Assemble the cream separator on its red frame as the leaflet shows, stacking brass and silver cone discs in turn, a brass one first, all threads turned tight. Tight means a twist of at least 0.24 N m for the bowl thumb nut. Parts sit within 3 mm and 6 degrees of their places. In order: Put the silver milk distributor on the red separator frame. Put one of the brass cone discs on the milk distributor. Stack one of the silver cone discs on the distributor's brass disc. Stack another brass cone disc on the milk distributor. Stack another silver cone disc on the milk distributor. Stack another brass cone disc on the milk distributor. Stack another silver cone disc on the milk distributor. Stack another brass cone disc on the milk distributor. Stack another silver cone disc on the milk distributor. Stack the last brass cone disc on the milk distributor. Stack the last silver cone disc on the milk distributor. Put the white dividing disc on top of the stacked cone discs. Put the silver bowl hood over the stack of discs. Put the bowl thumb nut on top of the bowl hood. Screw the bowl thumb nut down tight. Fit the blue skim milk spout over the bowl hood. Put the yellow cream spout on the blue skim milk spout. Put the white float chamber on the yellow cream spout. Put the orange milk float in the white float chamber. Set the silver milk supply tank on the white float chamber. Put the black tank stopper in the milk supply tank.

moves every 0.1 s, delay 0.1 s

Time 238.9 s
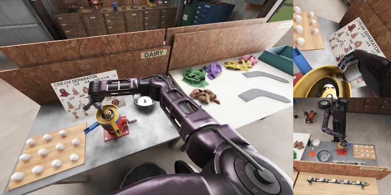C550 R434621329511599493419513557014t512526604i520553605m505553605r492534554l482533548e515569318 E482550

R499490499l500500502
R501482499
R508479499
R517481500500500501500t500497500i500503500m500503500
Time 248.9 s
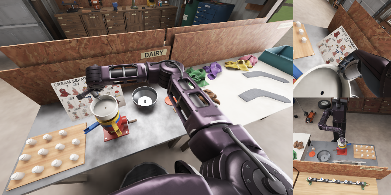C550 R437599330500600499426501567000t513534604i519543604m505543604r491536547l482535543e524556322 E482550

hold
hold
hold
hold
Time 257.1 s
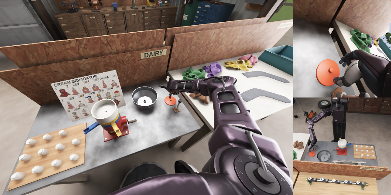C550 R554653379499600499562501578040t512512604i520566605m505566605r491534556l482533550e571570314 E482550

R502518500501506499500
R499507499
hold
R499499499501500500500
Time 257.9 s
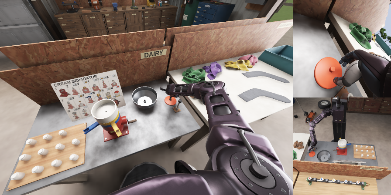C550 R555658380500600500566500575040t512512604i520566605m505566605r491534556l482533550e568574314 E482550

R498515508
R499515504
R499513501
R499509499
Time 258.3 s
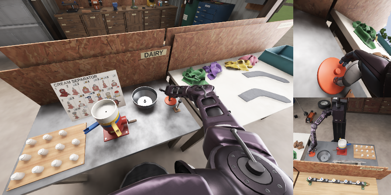C550 R555664383500600500566500575040t512512604i520566605m505566605r491534556l482533550e562579315 E482550

R500505499
hold
R499499499
Rt500506500i500494500m500494500
Rt500512500i500487500m500488500
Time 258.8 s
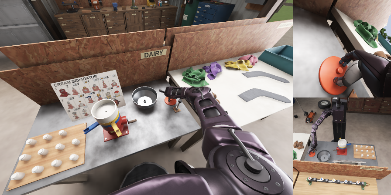C550 R555667383500600500566500575040t512512604i520566605m505566605r491534556l482533550e560582314 E482550

Rt500512500m500488500
Rt500511500i499493500m500489500
Rt500503501i499494500m500495500
Rt500502500m500496500
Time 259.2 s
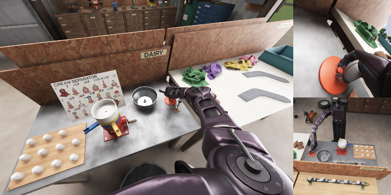C550 R555667383500600500566500575016t512524604i520554606m505553605r491534556l482533550e560581314 E482550

Ri500498499m500498499
Rt501507497i500498498m500497498r500500499l500500499
Rt502512496i499496498m500495497r500500497l501500498
Rt502513496i499495499
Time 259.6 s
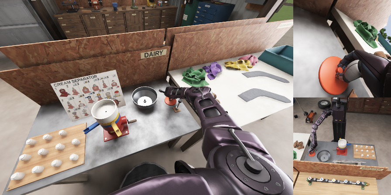C550 R555666383500600500566500575013t512525604i520551605m505551605r491534556l482533550e560581314 E482550

Rt501511497i499494499m499494498l501500498
Rt501510497i499494498r500500498l501500498
Rr500500498
Rm500495498r500500498l500500498
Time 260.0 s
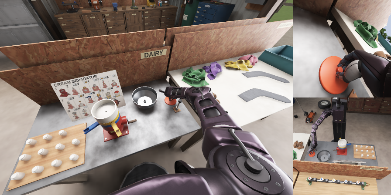C550 R555666383500600500566500575010t513527604i520551605m505550605r492533552l483533547e560581314 E482550

hold
R500497499t500510497r500500498l500500498
R499490499500499500500
R498480499500497500500
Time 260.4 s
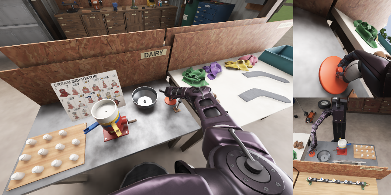C550 R555666383500600500566500575010t513527604i520551605m505550605r492533550l482533545e560581314 E482550

R495467496500493500500r500501498l500501499e523473501
R490457493500488500500e528465499
R482454488500486500500t501511496
R475455485500485500500t501513496i499493498m500494498r500501499l500501499
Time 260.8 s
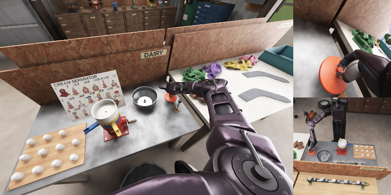C550 R552652381500600501556499583010t512527604i520551605m505550605r492534548l482534544e569571315 E482550

R470457482499484500500t501515495m500494497
R467459480499484500500i499492498m500493497
R464462479499484500500t501516494i499491497m500492496r500501499l500501500
R462465478499484500500e503481500
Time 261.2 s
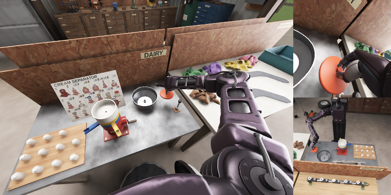C550 R539634373500600501536499593010t512528604i520551605m505550605r492535548l482534543e577561313 E482550

R461468477500484500500e499482502
R459469476500483500500
R458470475499483500500
R458472475499484500500
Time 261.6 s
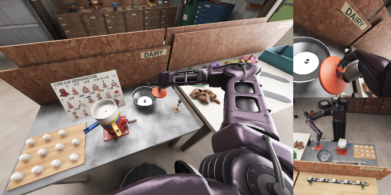C550 R520618363500600501509499600010t512528604i521550605m506550605r492535547l482535543e577552313 E482550

R457474475499484500500
R456475475499484500500e483485508
R456476475500484500500t502513496i498493498m499493497r499501500e479485509
R456477474500484500500t502510497i498494498m499494498e480486508
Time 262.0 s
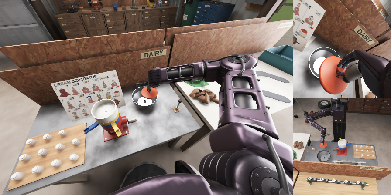C550 R502608352500600500485500599010t512528604i521550605m506550605r492536547l482535543e570547317 E482550

R455479474500484501500e476488508
R455480474500484500500e473488508
R454481473499484500500t501511497e471487507
R454483473499484500500
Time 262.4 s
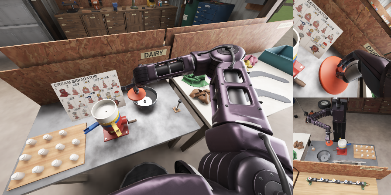C550 R485600342500600500465500594010t513527604i520551605m505549605r491536547l482535543e562542319 E482550

R454484473500485501500t501512496
R454486473500485500500
R454489473500484500500e464493503
R454492472500484501500e464493501
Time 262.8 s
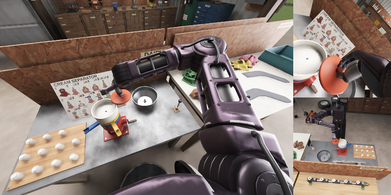C550 R465593331501600500444500583010t513527604i520551605m505549605r491536547l481535543e547538322 E482550

R457499474500485501500
R461505477500487500500t501514495i499492497m500494497
R473510484500490500500t501516495m500493497
R485513490500493501500t501516494i498491497m500492496
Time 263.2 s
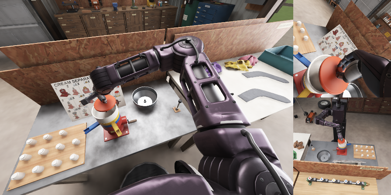C550 R448594321501600500428500570010t512527604i520550605m505549605r491536547l481535543e532538322 E482550

R494510495500496501500t501514496i498493498m500493497
Rt501511497i498494498m500495498
hold
Ri499494498
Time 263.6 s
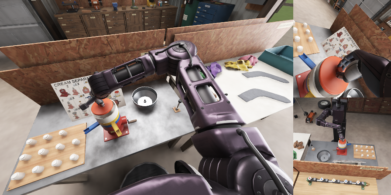C550 R446598320500600500425500566010t512527604i520551605m506550605r491536547l481535543e528541322 E482550

Rt501511497
Rt501510497i499495498
Rm499496498
hold
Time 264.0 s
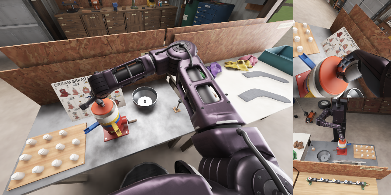C550 R446598320500600500425500566011t512527604i519551605m505550605r491536547l481535543e528541322 E482550

hold
R500505499502500501500t501511496i499494498m500495497
R501512499504500502500t501512496
R501518499504500501500m500495498
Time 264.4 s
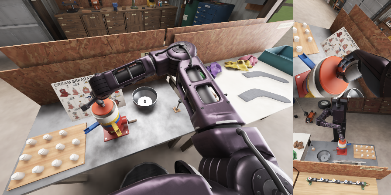C550 R446599320499600502425498566010t512527604i519551605m505550605r491536547l481535543e528541322 E482550

R500520499e498510501
R499518498e496508500
R499515498
R500510499
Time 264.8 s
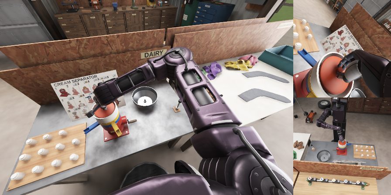C550 R446607320498600504425496566010t512527604i519551605m505550605r491536547l481535543e527546322 E482550

R500507499
R500504499
hold
R499500499
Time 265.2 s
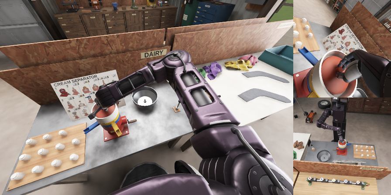C550 R446610320498600504425496566010t512527604i519551605m505550605r491536547l481535543e527548322 E482550

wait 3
Rt501506498i500497499m500497499
Rt501500500i500499500m500499500
Rt500498500i500502500m500502500
Rt500496500i500504500m500504500
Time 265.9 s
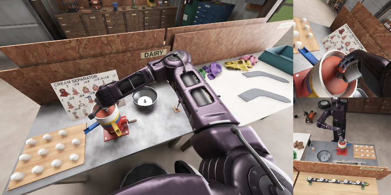C550 R446610320498600504425496566012t512526604i520552605m505550605r491536547l481535543e527548322 E482550

Rt500490500i500511500m500513500r500500501l500500501
Rt500489500i500511500m500513500r500500503l501498503
Rt500493500m500509500r500499504l500499503
Ri500503500r500498506l501498504
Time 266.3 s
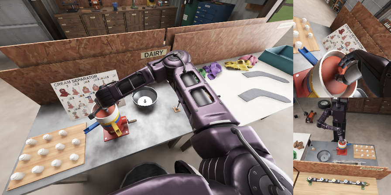C550 R446610320498600504425496566030t512518604i520560605m505561606r491536548l482535544e527548322 E482550

Rl500499503
Rl501499503
Rr500500502
hold
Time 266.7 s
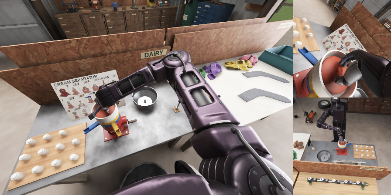C550 R446610320498600504425496566036t512515604i520564605m505564605r491534555l482533550e527548322 E482550

Rl500500501
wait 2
R500490498
R500481499
R503476503500502500500
R507476508499503500500t500498501i500502500m500502500
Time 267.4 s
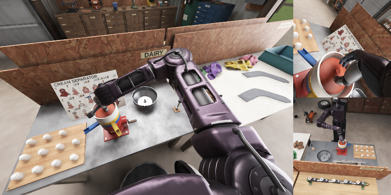C550 R447605320498600504425496566036t512515604i520564605m505564605r491534555l482533550e529544322 E482550

R517482518499505500500
R525490527500507500500e527491501
R531499534500507500500e530495500
R533506537499508499500e531502500
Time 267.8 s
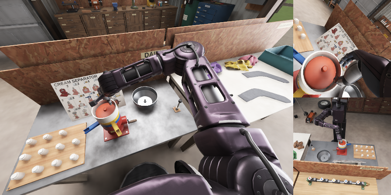C550 R455599329498600504431496572039t512513605i520565605m505566605r491534555l482533550e539541323 E482550

R534512537499508499500
R533515536500508500500
R532518536500508500500
R531521535500508499500
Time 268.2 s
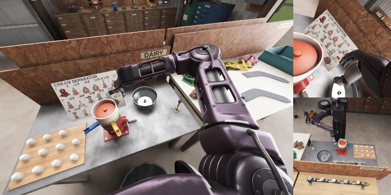C550 R468603344499600503439497579039t512513605i520565605m505566605r491534555l482533550e549544322 E482550

R531523534500508499500e516513498
R530525533500508500500e513512498
R529527532500508500500e510514498
R529529531500508500500e507517498
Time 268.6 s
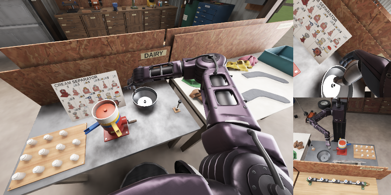C550 R481614359500600502449498586039t512513605i520565605m505566605r491534555l482533550e556551321 E482550

R528532530500508500500e504520499
R525535528500508500500e500520499
R521538523500508500500e495523500
R516538518500508500500e491523500
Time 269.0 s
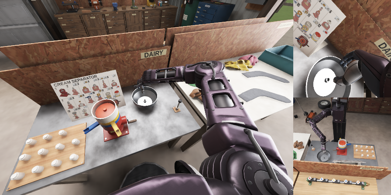C550 R493627372500600501459499591039t512513605i520565605m505566605r491534555l482533550e558557321 E482550

R510533510500506500500
R503523504500504500500
R500512500
hold
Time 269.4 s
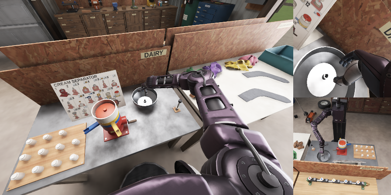C550 R498641378500600499468500595039t512513605i520565605m505566605r491534555l482533550e554566320 E482550

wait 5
R499499499
hold
hold
R499509499
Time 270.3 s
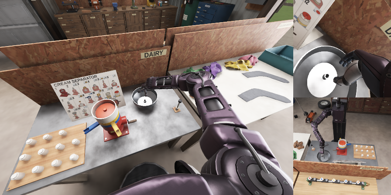C550 R498642378500600500468500595039t512513605i520565605m505566605r491534555l482533550e554567321 E482550

R499519500
R499525500
R499525499
R499526498
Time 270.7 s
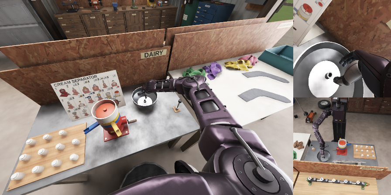C550 R498650378500600500468500595039t512513605i520565605m505566605r491534555l482533550e551571320 E482550

R500526499
R500526499e487516496
R500524499e487514496
R499519499
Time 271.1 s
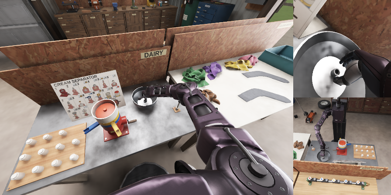C550 R498662378500600500468500595039t512513605i520565605m505566605r491534555l482533550e546579318 E482550

R499512499
R500506499
hold
hold
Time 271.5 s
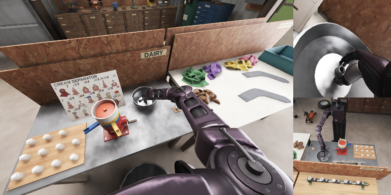C550 R498667378500600500468500595039t512513605i520565605m505566605r491534555l482533550e543583317 E482550

Rt501508500i500494500m500494500
Rt501514500i500488500m500488500
Ri500488500m500488500
Rt500504499i500498500m500498499
Rt501511497i499495499m500495498r500500499l501500499
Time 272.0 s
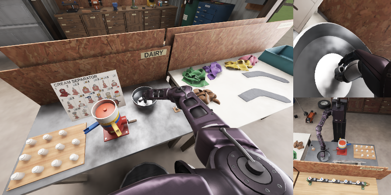C550 R498667378500600500468500595019t513524605i520556606m505556606r491534555l482533550e543583317 E482550

Rt502520492i499492497m500492496r500500497l501500498
Rt502525490i499488496m500489496
Rl501500498
Ri498488496m500489496r500500498l501500498
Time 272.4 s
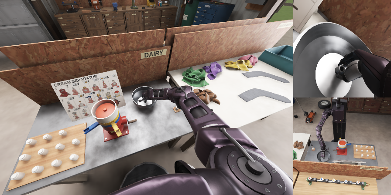C550 R498667378500600500468500595013t513528604i520554605m505554604r491534553l482533548e543583317 E482550

Rt501519493i498490497m500491497r500500498
Rt501515495i498492498m500493498r500500498l500500498
R499497499m500493497r500500498l500500498
R499490499r500500498
R499480498500499500500r500501498l500501498
R498466497501497500500t501518493i498490496m500491496r500501498
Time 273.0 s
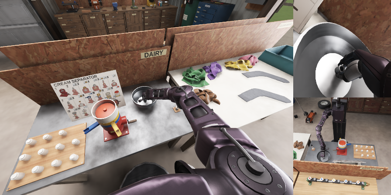C550 R498666378500600500468500595014t513528604i520554605m505554605r492534550l482533545e544582317 E482550

R496456495500495500500t502520492i498489496m500490496
R493450491500494500500t502522490i498488495m500489495r500501498l500501499e519465507
R490448487500494500500i498488496e518464505
R486449484500494500500t502522491e515467503
